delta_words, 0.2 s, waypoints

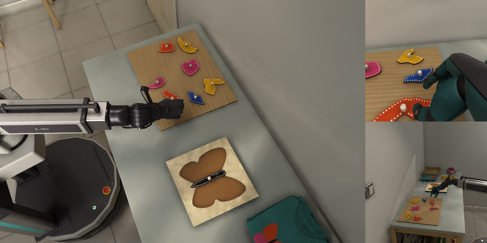R -66 973 591, 1 76 65, 100 -1 -1, 14, tips 15 24 122, 15 71 123, 6 36 87, -9 31 78, -18 32 71. Camera 1037, -3 89 45, 100 3 0

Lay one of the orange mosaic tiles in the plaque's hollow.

R left 12 down 8 away 31 ccw 4t500500500i500500499m500500500r500500500l501500500
